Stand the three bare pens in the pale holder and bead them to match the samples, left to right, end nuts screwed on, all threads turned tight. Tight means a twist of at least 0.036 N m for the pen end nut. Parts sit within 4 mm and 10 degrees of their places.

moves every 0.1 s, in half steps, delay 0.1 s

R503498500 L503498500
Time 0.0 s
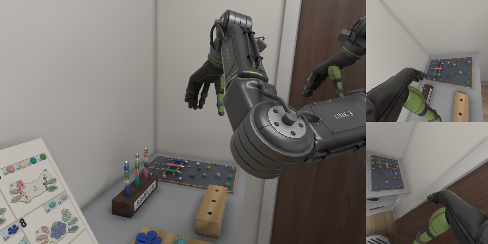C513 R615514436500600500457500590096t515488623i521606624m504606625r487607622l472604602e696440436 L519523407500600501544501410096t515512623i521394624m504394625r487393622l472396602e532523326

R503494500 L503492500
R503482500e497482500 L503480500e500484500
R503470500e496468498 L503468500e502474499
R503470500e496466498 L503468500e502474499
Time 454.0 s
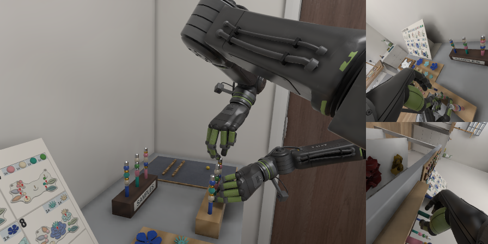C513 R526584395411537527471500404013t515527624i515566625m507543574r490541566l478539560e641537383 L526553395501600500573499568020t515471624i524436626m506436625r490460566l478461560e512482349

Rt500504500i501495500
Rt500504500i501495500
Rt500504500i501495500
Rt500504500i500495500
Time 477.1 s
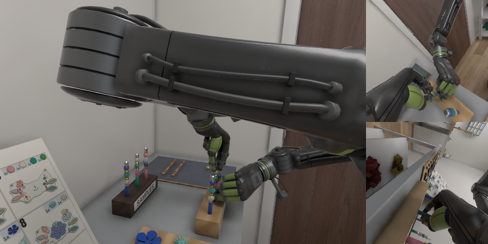C513 R525584395411537527471500404000t516536624i517556626m507545563r490543556l478542551e640537383 L524562395499600500432499426003t516464623i524447625m506445625r490457556l478458551e481498310

L503498500500590497500
L503498500499600498500e535514586
L503498500497606500500t497491497
L504496502497608500500
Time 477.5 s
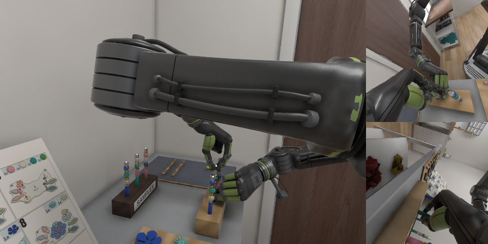C513 R525584395411537528470500404000t516535624i517556626m507545563r490543556l478542551e640537383 L523562395500600501401500484003t516464623i524447625m506445625r490457556l478458551e486503323

L506496501497608500500e564508592
L504498499497608500500
L504496499497592500500e562498569
L506496498497566500500
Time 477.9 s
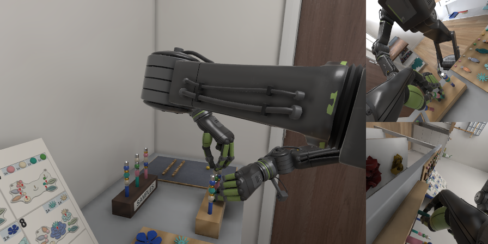C513 R526584396411537527471500404000t516535624i517556626m507545563r490543556l478542551e641537383 L524562396500600501421499561003t515463623i523447625m506444625r490457556l478458551e498504341

L503496498498540501500
hold
hold
L503496498
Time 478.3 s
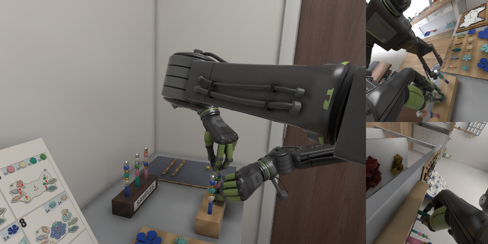C513 R526584396411537527471500404000t516535624i517556626m507545563r490543556l478542551e640537383 L524562396501600500446500584003t514464623i523448625m506444625r490457556l478458551e504504347

Lt499492498
Lt499496499i500501500m500503499
L503496498500498500500t500500499i500499500m500499500
L503496498500492500500t500502500i500497500m500498500
L503498498500488500500t500504500i500496500m500496500
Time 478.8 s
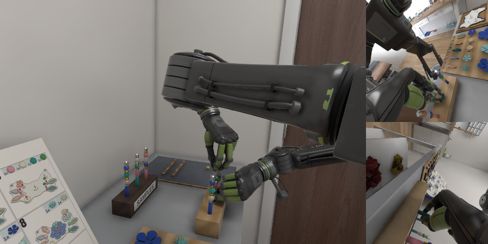C513 R526584396411537527471500404000t517535624i517556626m507545563r490543556l478542551e641537383 L524562396501600500445500584004t514464624i524447625m506444626r490457556l478458551e504504347

L503498498500478500500t500507500i501490500m500492499r500501502l500501502
L502498496501466502500t501506500i500491500r500503504
L502498496501442502500t501502501m501496500r500502506l501502506e469500468
L502498496500414500500t501500501r500501504l500501503
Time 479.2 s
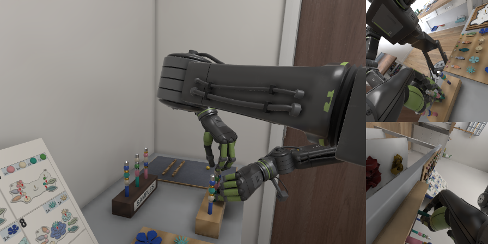C513 R526584395411537527471500404000t516535624i517556626m507545563r490543556l478542551e641537383 L524562396500600500432500573018t514470623i524438625m506436625r490458558l478459552e501504345

L499498496500398500500i500499501l501503504e444496429
L501498494500392500500r500500502l501501503
L504496495501392502500r500500502
L503496498501392502500r500500502e457488410
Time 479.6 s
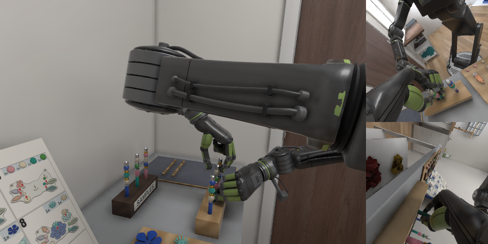C513 R526584395411537527471500404000t517535624i517556626m507545563r490543556l478542551e641537383 L524562395500600499400500510020t515470624i524435626m507435625r490460562l479462557e489503330

L503496498503400500500r500500502l500500501
L505498496503410500500r500500502l500500501e480478438
L503498498501418502500
L503498498501426502500
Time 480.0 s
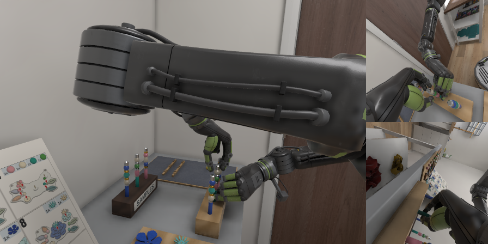C513 R526584395411537527471500404000t516535624i517556626m507545563r490543556l478542551e641537383 L524562395500600500416500446020t515470624i524435626m507435625r490460565l479461559e482500313

L503498498502432499500e500474483
L505496496502436499500e501482492
L505496496500436500500e499508498
L504498499500432500500e497526507
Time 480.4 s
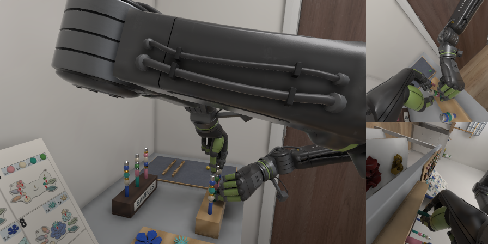C513 R526584395411537527471500404000t516535624i517556626m507545563r490543556l478542551e641537383 L524562395500600500461500408020t515470624i524435626m507435625r490459566l479461559e481495308

L503498500501430502500e500532517
L503496500501424502500e506530533
L504496502501410502500
L504496502501400502500
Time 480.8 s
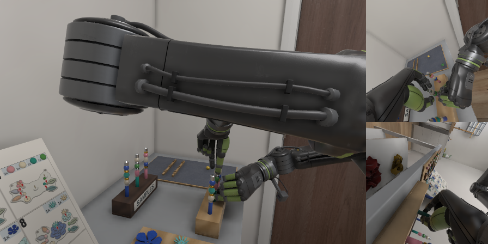C513 R526584395411537527471500404000t516535624i517556626m507545563r490543556l478542551e641537383 L524562395501600499506499400020t515470624i524435626m507435625r490459566l479461559e481501311

L506496501501396502500e541490591
L504498499500394503500e552480596
L503498500498392501500
L503496500498392501500e557496582
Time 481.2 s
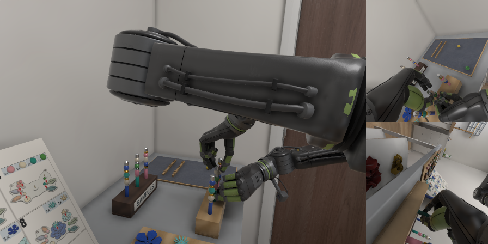C513 R526584395411537527471500404000t516535624i517556626m507545563r490543556l478542551e641537383 L525562395501600501579500438020t515470624i524435626m507435625r490459566l479461559e489499329

L503498498498392501500e564474575
L503498498497392502500e570454566
L502496499497392502500e570454556
L503494500498402501500e558472542
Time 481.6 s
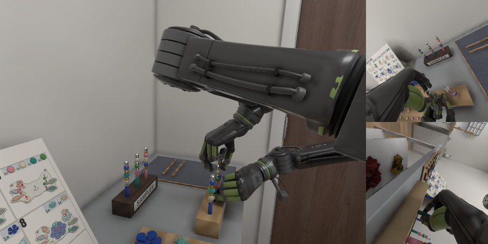C513 R526584395411537527471500404000t516535624i517556626m507545563r490543556l478542551e641537383 L525563395501600500599499515020t515470624i524435626m507435625r490459566l479461559e503494344

L501494502501426502500
L502496499500454500500e522498516
L502498496500478500500
L502496499500494500500
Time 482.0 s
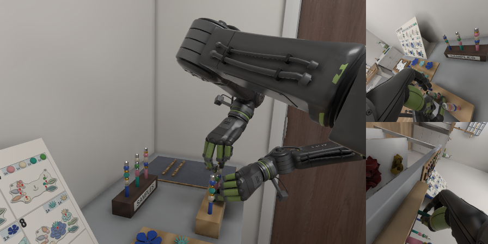C513 R526584395411537527471500404000t516535624i517556626m507545563r490543556l478542551e640537383 L525562396500600500575500566020t515470624i524435626m507435625r490459566l479461559e511490350

hold
hold
Lt500495500i500506500m500505500
L504498499
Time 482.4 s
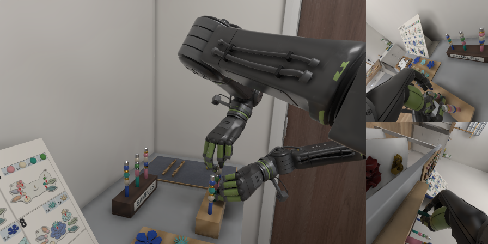C513 R526584395411537527471500404000t516535624i517556626m507545563r490543556l478542551e641537383 L524562396501600500573500568020t515470624i524435626m507435625r490459566l479461559e511490351

Lt500495500i500507500m500506500
Lt500495500i500507500m500506500
Lt500495500i500507500m500506500
Lt500499499m500501499
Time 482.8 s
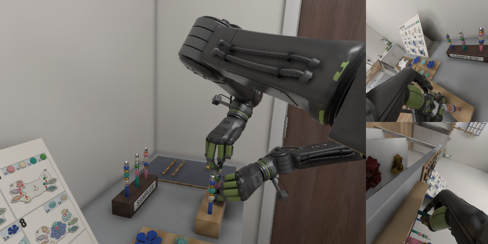C513 R526584395411537527471500404000t516535624i517556626m507545563r490543556l478542551e641537383 L525562396501600500573500568007t515465625i524444626m507442626r490459566l479461559e512490351

Lt500495498i499502498m499502498
L502498499500504500500t500491497i499502498m499504497r500500497l500500498
L503498498500524500500t501488496i499503498m499506497l501500497
L503496498500548500500t500493498i500501499m500504498r500500497
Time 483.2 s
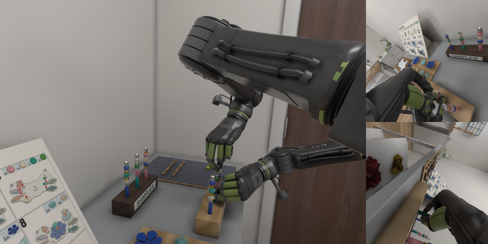C513 R526584395411537527471500404000t516535624i517556626m507545563r490543556l478542551e641537383 L525562396501600500576500565003t516463624i523448625m506442625r490459564l479461558e511490351

L500496497500574500500t500496499r500500497l501499497
L500498497500596500500t499495498m500505498e470474465
L502498496500606500500t499494498r500500497l500500498
L504498495500606500500t499492498i499501500r500499497l500500498
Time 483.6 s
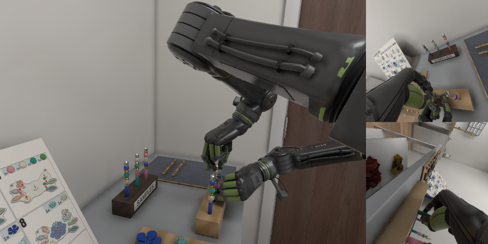C513 R526584395411537527471500404000t516535624i517556626m507545563r490543556l478542551e640537383 L525562396501600500600499510003t516463624i523448624m506443625r490460561l479460555e507486346

L504498495500606500500t499491497i499502499m500506497l500500498e436510433
L501498494500608500500r500499497l500499498
L499498496500608497500t498491497i499503499m500507497l500499498
L500498497500606497500r500499498e435542404
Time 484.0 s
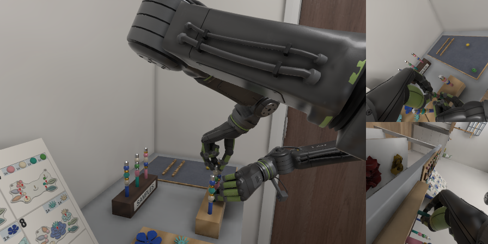C513 R525584395411537527471500404000t516536624i517556626m507545563r490543556l478542551e640537383 L525562395500600499575499434002t516462624i523448624m506443625r490459558l479460553e494486331

L500498497500600500500
L500498497500594500500r499499499l500499499
L499500498499586498500
L499500498500574497500e489506464
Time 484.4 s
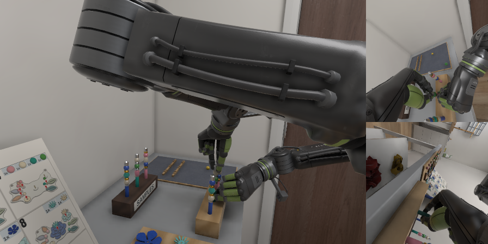C513 R525584395411537527471500404000t516536624i517556626m507545563r490543556l478542551e640537383 L525562395499600499510499400002t516463624i523448624m506443625r490458556l478459551e483493313

L500500500500566497500
L498500501499564498500
L498500501499562498500
L500500500500562497500
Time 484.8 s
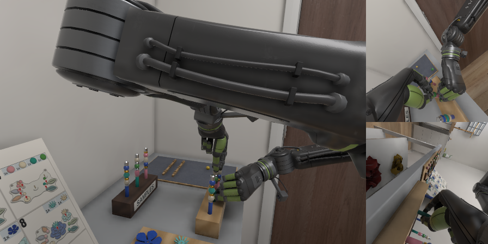C513 R526584395411537527471500404000t516535624i517556626m507545563r490543556l478542551e640537383 L524562395499600500459500409002t516463624i523448624m506443625r490458556l478458551e481494308

L500500500498564497500
L500498500498570497500
L503498500498578497500t497491497i500501500r500499500
L503498500498586497500
